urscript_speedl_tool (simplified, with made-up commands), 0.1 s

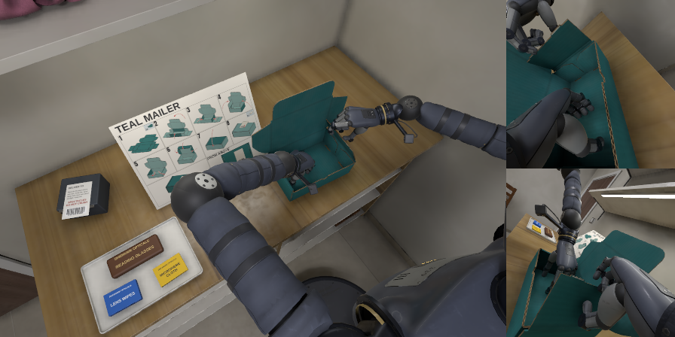R 257 743 547, -57 82 -4, -82 -57 -6, 27, tips 16 18 106, 16 78 107, 7 44 74, -10 40 66, -21 39 60. L 152 852 466, -3 100 5, -72 1 -70, 52, tips 16 -14 124, 21 -81 126, 4 -81 125, -12 -81 121, -28 -83 109. Base. Camera 870, -1 86 50, 100 1 0

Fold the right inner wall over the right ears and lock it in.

right: speedl(in_tool([-0.084, -0.176, -0.126, 0.00, 0.00, 0.00]), a=5)
right: rq_move(180)
right: set_thumb([0.000, 0.000, 0.000])
right: set_index([0.000, 0.000, 0.000])
right: set_middle([0.000, 0.000, 0.000])
right: set_ring([0.000, 0.000, 0.000])
right: set_little([0.000, 0.000, 0.000])
left: speedl(in_tool([0.000, 0.000, 0.000, 0.00, 0.00, 0.00]), a=5)
left: rq_move(122)
left: set_thumb([0.000, 0.000, 0.000])
left: set_index([0.000, 0.000, 0.000])
left: set_middle([0.000, 0.000, 0.000])
left: set_ring([0.000, 0.000, 0.000])
left: set_little([0.000, 0.000, 0.000])
set_base([0.000, 0.000, 0.00])
